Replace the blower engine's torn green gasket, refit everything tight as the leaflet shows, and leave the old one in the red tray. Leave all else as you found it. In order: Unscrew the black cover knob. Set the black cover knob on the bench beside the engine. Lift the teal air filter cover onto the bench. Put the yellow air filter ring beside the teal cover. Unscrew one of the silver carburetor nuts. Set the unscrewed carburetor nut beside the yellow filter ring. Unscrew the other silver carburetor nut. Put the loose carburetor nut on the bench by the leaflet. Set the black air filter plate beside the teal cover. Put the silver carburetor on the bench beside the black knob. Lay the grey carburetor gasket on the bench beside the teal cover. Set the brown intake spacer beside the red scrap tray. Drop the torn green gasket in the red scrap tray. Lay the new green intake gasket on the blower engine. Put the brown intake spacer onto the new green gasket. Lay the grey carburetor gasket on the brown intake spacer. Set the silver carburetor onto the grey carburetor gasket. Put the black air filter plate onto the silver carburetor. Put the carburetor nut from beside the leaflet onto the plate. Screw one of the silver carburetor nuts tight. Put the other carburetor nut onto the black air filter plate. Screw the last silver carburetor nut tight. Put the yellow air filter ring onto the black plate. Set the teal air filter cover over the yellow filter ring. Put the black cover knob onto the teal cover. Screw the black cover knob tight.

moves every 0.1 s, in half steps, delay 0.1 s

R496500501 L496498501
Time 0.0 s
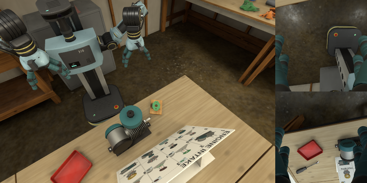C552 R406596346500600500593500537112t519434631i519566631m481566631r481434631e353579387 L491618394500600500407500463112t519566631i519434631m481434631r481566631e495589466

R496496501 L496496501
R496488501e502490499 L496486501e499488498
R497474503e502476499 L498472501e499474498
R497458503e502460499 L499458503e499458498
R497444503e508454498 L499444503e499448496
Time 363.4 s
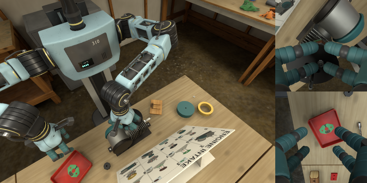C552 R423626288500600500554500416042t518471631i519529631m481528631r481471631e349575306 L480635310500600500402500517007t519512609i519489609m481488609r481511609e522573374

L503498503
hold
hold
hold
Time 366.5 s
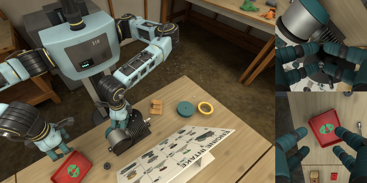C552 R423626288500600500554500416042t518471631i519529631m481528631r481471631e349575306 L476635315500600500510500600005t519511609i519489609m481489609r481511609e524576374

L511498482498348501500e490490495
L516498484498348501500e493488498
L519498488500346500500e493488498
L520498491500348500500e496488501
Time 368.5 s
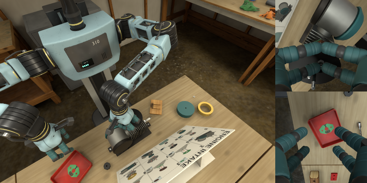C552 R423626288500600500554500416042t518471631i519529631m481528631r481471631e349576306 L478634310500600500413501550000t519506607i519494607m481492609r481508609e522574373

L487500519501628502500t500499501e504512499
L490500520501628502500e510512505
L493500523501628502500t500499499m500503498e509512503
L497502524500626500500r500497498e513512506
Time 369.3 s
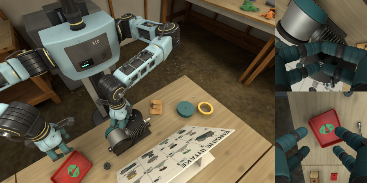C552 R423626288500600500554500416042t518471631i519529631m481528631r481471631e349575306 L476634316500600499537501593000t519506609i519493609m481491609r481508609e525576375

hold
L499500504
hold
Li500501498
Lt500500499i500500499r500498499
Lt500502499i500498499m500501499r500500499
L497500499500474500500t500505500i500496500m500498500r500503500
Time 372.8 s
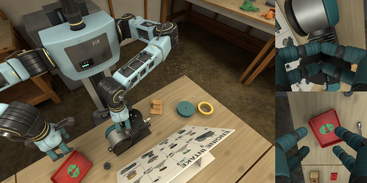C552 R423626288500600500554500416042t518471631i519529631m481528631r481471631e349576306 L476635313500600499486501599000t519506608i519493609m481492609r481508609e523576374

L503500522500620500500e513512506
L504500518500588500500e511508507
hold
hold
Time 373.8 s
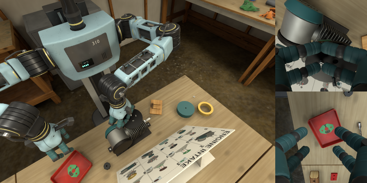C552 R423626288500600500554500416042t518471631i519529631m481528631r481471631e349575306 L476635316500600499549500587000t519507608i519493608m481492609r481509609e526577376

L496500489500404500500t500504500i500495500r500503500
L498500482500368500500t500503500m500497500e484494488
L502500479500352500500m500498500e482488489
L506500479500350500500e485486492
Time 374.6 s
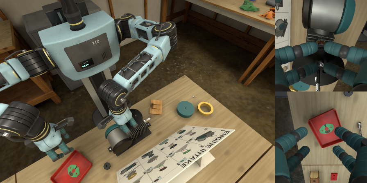C552 R423626288500600500554500416042t518471631i519529631m481528631r481471631e349575306 L478635311500600500424500565007t519511609i519488609m481488609r481511609e522575373

L522498495500356500500e502488506
L516498499500394500500
hold
hold
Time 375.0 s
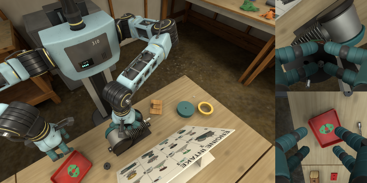C552 R423626288500600500554500416042t518471631i519529631m481528631r481471631e349575306 L481635310499600500400499497007t519511609i519488609m481488609r481511609e522573374

hold
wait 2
L501500504t500495500i500505500m500505500r500495500
L501500504499508498500
L493500504499548498500t500495500
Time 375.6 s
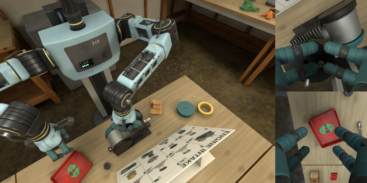C552 R423626288500600500554500416042t518471631i519529631m481528631r481471631e349575306 L481635309500600500400500492005t519510609i519489609m481489609r481511609e522572374

L485500507499594498500t500496500i500505500m500499500r500501500
L480502510500632500500t500499499i500503498m500503498r500497498e499512496
L479502513500648500500i500502498m500503498e499512496
L482500516500652500500t500499499i500502498m500504499r500496499e504512501
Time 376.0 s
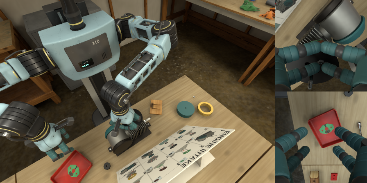C552 R423626288500600500554500416042t518471631i519529631m481528631r481471631e349575306 L479635310501600500405501532000t519506609i519493609m481491609r481509609e522574373

L483500520500654500500t500498499e507514502
L489502525500654500500e509512503
L493502525501654502500m500504498
L498502526503654501500
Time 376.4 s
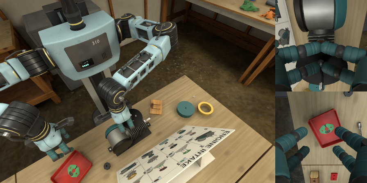C552 R423626288500600500554500416042t518471631i519529631m481528631r481471631e349575306 L476634313501600499462501593000t519506609i519493608m481491610r481508609e523575374

L502502527502646499500
L502502520502606499500
hold
Lt500499499i500501499
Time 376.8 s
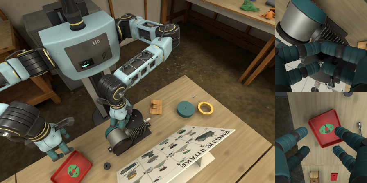C552 R423626288500600500554500416042t518471631i519529631m481528631r481471631e349575306 L476635316500600499540501592000t519506609i519493609m481491610r481508609e525578375

L499502504
L499502504500502500500
hold
hold
hold
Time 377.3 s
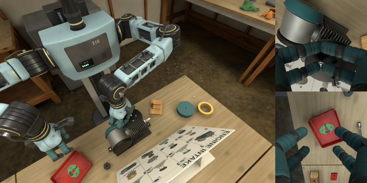C552 R423626288500600500554500416042t518471631i519529631m481528631r481471631e349575306 L477635316501600499549500587000t519506609i519493609m481491610r481508609e526578375

Lt500500499i500501499m500503498r500497498
L499502503501492502500t500503500i500499500m500501499r500500499e497494499
L497502497501452502500t500505500i500496500m500498499r500502499
L494502489501406502500t500505501i500495501m500497500r500503500
L496500482500370500500i500497500r500504500
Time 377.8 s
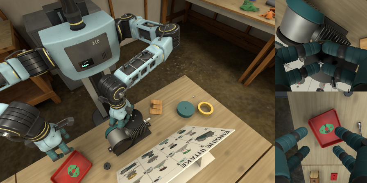C552 R423626288500600500554500416042t518471631i519529631m481528631r481471631e349575306 L476635316500600500537500593002t519509609i519491609m481491608r481509609e525577375

L502500479500354500500r500502500e482488489
L506500479500348500500r500501500
L511498482498346501500
L516498484497346499500
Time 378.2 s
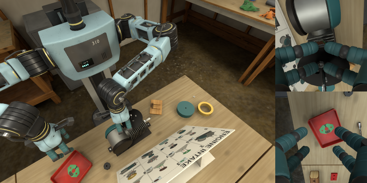C552 R423626288500600500554500416042t518471631i519529631m481528631r481471631e349575306 L476635312500600501458499591007t519512609i519489609m481488609r481511609e523576373

L519498488497348499500e493486498
L523500493499348498500e497484503
L522498495500356500500e499484504
L516498499498396501500
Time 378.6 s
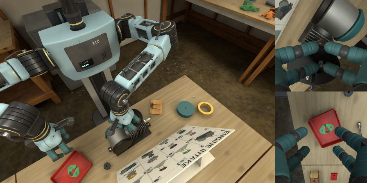C552 R423626288500600500554500416042t518471631i519529631m481528631r481471631e349575306 L479635310500600500404500527007t519512609i519489609m481488609r481511609e522574373

L509498501498442501500
hold
L501498504500494500500
hold
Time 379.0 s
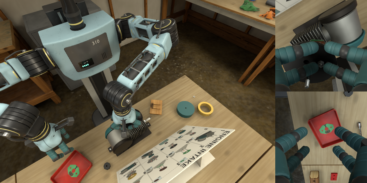C552 R423626288500600500554500416042t518471631i519529631m481528631r481471631e349575306 L481635309500600500400500492007t519512609i519489609m481488609r481511609e522572374

hold
Lt500495500i500504501m500505500r500495500
L499500503500510500500
L493500504500550500500t500495500i500505500m500505500r500495500
L485500505500596500500m500501500r500499500
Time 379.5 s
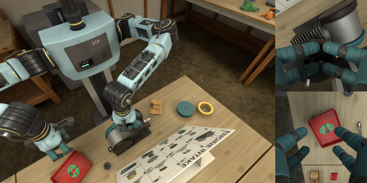C552 R423626288500600500554500416042t518471631i519529631m481528631r481471631e349575306 L481635310500600500400500493001t519508609i519491609m481491609r481509609e522572374

L480502509500630500500t500498498i500504497m500504497r500496497e496512493
L479502513500646500500t500498497i500504496m500505496r500495496e499512496
L483502518500652500500t500498498i500502498m500504498r500496498e502510499
L486502521500654500500e507514502
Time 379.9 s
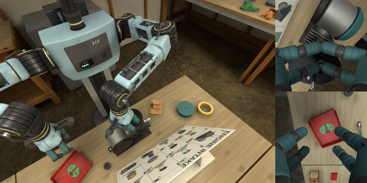C552 R423626288500600500554500416042t518471631i519529631m481528631r481471631e349575306 L478635310500600500414500551000t519506609i519494608m481491609r481508609e522574373

L489500525500654500500t500499500e509514503
L494502527501654502500e512514505
L498502528501654502500e515514508
L504502526501644502500e515514508
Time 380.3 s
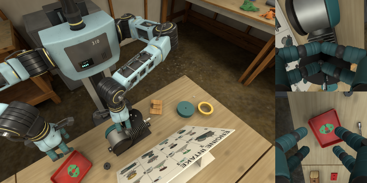C552 R423626288500600500554500416042t518471631i519529631m481528631r481471631e349575306 L476635313501600500483500599000t519506609i519493608m481491609r481508609e523576374

L504502520500604500500
L504502511502558499500
hold
hold
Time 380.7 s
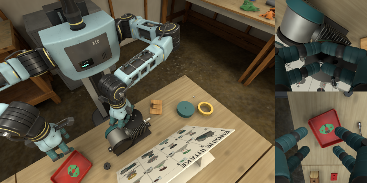C552 R423626288500600500554500416042t518471631i519529631m481528631r481471631e349575306 L477635316500600499546500589000t519506609i519493608m481491609r481508609e526577375

hold
hold
Lm500503498r500497498
L499502503500490500500t500502500i500498500m500501499r500500499
L497502497500450500500t500505500i500496500m500498499r500502499
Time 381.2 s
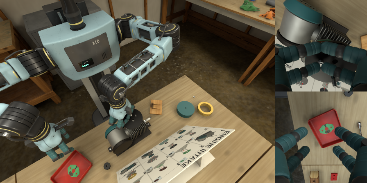C552 R423626288500600500554500416042t518471631i519529631m481528631r481471631e349575306 L477635316501600500549500587000t519506609i519493608m481491609r481508609e525577375

L496500489500404500500i500495501m500497500r500503500
L498500482498368501500r500504500e484492488
L502500479498354501500r500502500e484488490
L506500479498350501500r500501500e485486492
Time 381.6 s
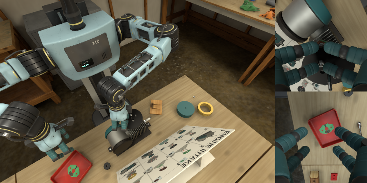C552 R423626288500600500554500416042t518471631i519529631m481528631r481471631e349575306 L476635314501600500499500600006t519511609i519489609m481489609r481511609e524577374

L511498482498348501500e487486494
L516498484498348501500
L519498488497348499500
L521498493499348498500
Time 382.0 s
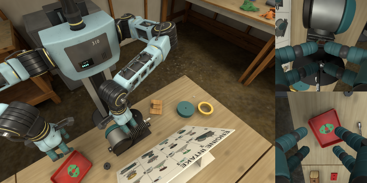C552 R423626288500600500554500416042t518471631i519529631m481528631r481471631e349575306 L478635311500600500424500565007t519511609i519488609m481489609r481511609e522575373

L522498497499354498500e499488503
L516498499500394500500e499488503
hold
hold
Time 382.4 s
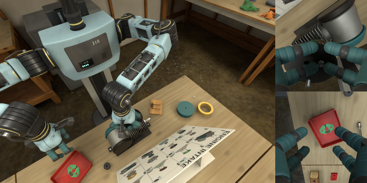C552 R423626288500600500554500416042t518471631i519529631m481528631r481471631e349575306 L481635309500600500400500497007t519511609i519488609m481489609r481511609e522573374

hold
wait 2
Lt500495500i500505500m500505500r500495500
L499500504498508501500
L492500507498548501500t500495500i500505500m500505500r500495500
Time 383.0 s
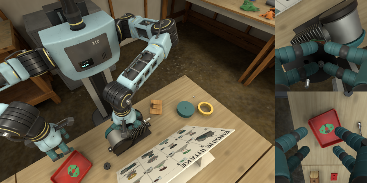C552 R423626288500600500554500416042t518471631i519529631m481528631r481471631e349575306 L481635309500600500400500492005t519510609i519489609m481489609r481511609e522572374

L485500507498594501500t500499500i500501499m500501499r500499500
L480502510500632500500t500498498i500504496m500504496r500496496e498514494
L479502513500648500500i500504496m500505496r500495496e498514494
L481502519500652500500t500497498i500506496m500507496r500493496e501512497
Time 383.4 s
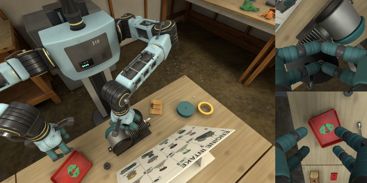C552 R423626288500600500554500416042t518471631i519529631m481528631r481471631e349575306 L479635310500600500405500532000t519506609i519493609m481492609r481508609e522574374

L484500522500652500500t500499500i500502500m500504499r500497499e504514499
L489500525500652500500e509514503
L494502527500652500500e513512506
L498502528500652500500i500502499
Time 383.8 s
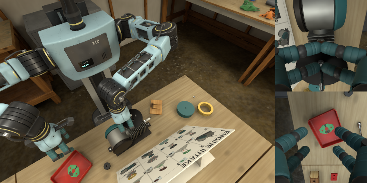C552 R423626288500600500554500416042t518471631i519529631m481528631r481471631e349575306 L476635312501600499462501593000t519506608i519493609m481492609r481508609e523575374

L502502527500644500500
L504502520503604501500
L502502512503558501500
hold
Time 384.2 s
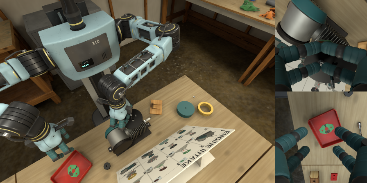C552 R423626288500600500554500416042t518471631i519529631m481528631r481471631e349576306 L476635316500600499540501592000t519506609i519493609m481492610r481508609e526577375

L499502504
L499502504
L499502504500500500500
Lt500500499i500501498
Lm500503498
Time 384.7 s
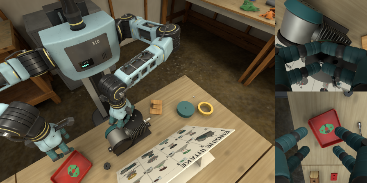C552 R423626288500600500554500416042t518471631i519529631m481528631r481471631e349576306 L477635316500600500549500587000t519506609i519493609m481492609r481508609e526578375

L499502504500498500500t500502500i500498500m500500499r500500499
L498502501500472500500t500504501i500496501m500498500r500502500
L496502493500426500500t500504501i500496501m500497500r500503500e489492493
L497500484500384500500m500496500r500504500e484488490
L500500479500358500500i500498500e482488489
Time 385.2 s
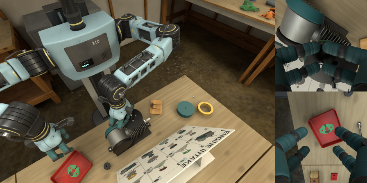C552 R423626288500600500554500416042t518471631i519529631m481528631r481471631e349576306 L476635316500600500537500593003t519510609i519490609m481491609r481510609e525578375

L504500480498350501500t500501500r500501500e484490490
L508498481498348501500m500500501e487488494
L514498483498348501500m500501500
L517498486498348501500
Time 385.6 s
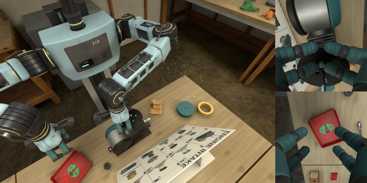C552 R423626288500600500554500416042t518471631i519529631m481528631r481471631e349576306 L476635312500600500458500591007t519512609i519489609m481488609r481512609e522575373

L520498490498348501500
L523498495500348500500e499486503
L520500498500372500500
L513498500500418500500
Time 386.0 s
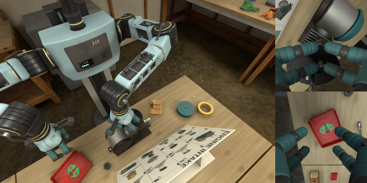C552 R423626288500600500554500416042t518471631i519529631m481528631r481471631e349575306 L479635310500600500404500527007t519512609i519488609m481489609r481512609e522574374

hold
L503498503
hold
hold
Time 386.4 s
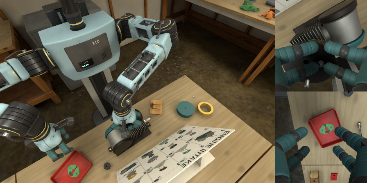C552 R423626288500600500554500416042t518471631i519529631m481528631r481471631e349575306 L481635309500600500400500492007t519512609i519488609m481489609r481512609e522573374

Lt500495500i500505500m500505500r500495500
L499500503499508498500
L493500504499542498500t500495500i500505500m500505500r500495500
L487500504500580500500t500499500i500501500m500501500r500499500
